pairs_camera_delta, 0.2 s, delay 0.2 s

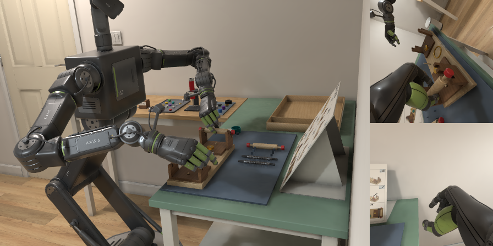R 64 108 1034, 74 55 38, 54 -16 -83, 19, tips 15 23 124, 16 71 126, 7 44 74, -10 40 66, -22 39 59. L 124 26 1512, 51 86 8, 40 -32 86, 8, tips 15 -31 124, 16 -63 125, 7 -45 63, -10 -43 56, -22 -42 50. Base. Camera 608, -9 -95 -31

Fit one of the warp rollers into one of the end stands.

R: position x=+0 y=+0 z=+0 grip=+1 thumb thumb_x=+0 thumb_y=+0 thumb_z=+0 index index_x=+1 index_y=+0 index_z=+0 middle middle_x=+0 middle_y=+0 middle_z=+0 ring ring_x=+0 ring_y=+0 ring_z=+0 little little_x=+0 little_y=+0 little_z=+0 | L: position x=+1 y=+1 z=+1 rotation rx=+0.1 ry=+0.0 rz=+0.0 grip=-8 thumb thumb_x=+1 thumb_y=-12 thumb_z=-4 index index_x=+1 index_y=+10 index_z=-3 middle middle_x=+0 middle_y=+0 middle_z=+0 ring ring_x=+0 ring_y=+1 ring_z=+0 little little_x=+0 little_y=+0 little_z=+0 | base forward=+0 left=+0 turn_left=+0.0
